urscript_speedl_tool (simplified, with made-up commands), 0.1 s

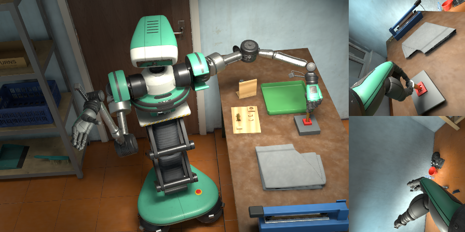R -429 1009 1064, 47 -17 -87, -77 39 -50, 96, tips 15 -12 123, 21 106 124, 4 106 125, -13 107 122, -28 104 102. L 569 1443 1585, 2 100 -1, 2 1 100, 6, tips 16 -31 124, 16 -60 125, 7 -44 63, -10 -42 56, -22 -42 51. Base. Camera 1574, -7 67 74, 100 10 0

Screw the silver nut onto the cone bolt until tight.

right: speedl(in_tool([0.000, 0.000, 0.000, 0.00, 0.00, 0.00]), a=5)
right: rq_move(0)
right: set_thumb([0.000, 0.000, 0.000])
right: set_index([0.000, 0.000, 0.000])
right: set_middle([0.000, 0.000, 0.000])
right: set_ring([0.000, 0.000, 0.000])
right: set_little([0.000, 0.000, 0.000])
left: speedl(in_tool([0.002, -0.003, -0.005, 0.03, 0.04, 0.20]), a=5)
left: rq_move(255)
left: set_thumb([0.000, 0.000, 0.000])
left: set_index([0.000, 0.000, 0.000])
left: set_middle([0.000, 0.000, 0.000])
left: set_ring([0.000, 0.000, 0.000])
left: set_little([0.000, 0.000, 0.000])
set_base([0.000, 0.000, 0.00])
